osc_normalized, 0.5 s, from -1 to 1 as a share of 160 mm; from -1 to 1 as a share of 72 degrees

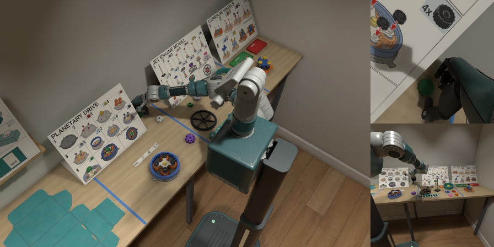R 689 -193 23, -1 0 -100, 100 0 -1, 29, tips 16 16 107, 16 78 108, 6 44 75, -10 40 67, -21 39 59. Base. Camera -124 603 1351, 33 -52 -79, -84 -54 0

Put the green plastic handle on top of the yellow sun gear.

[0.011, 0.009, -0.071, 0.000, 0.000, 0.000, 0.39, 0.000, 0.000, 0.000, 0.000, 0.000, 0.000, 0.000, 0.000, 0.000, 0.000, 0.000, 0.000, 0.000, 0.000, 0.000, 0.000, 0.000, 0.000]
